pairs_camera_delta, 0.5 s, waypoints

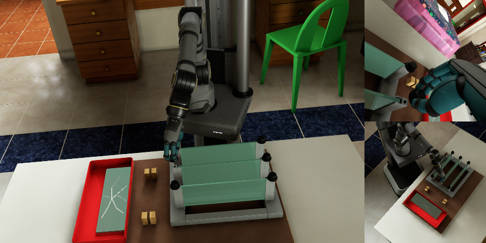R -25 99 1137, 0 82 58, -40 53 -75, 13, tips 12 24 104, 20 49 105, 5 52 105. Base. Camera 937, -9 -78 -61

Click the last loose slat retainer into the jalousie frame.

position x=+3 y=+16 z=+12 grip=-13 thumb thumb_x=+1 thumb_y=+10 thumb_z=-3 index index_x=-1 index_y=-3 index_z=-1 middle middle_x=+0 middle_y=-7 middle_z=-3 | base forward=-1 left=+0 turn_left=+0.0
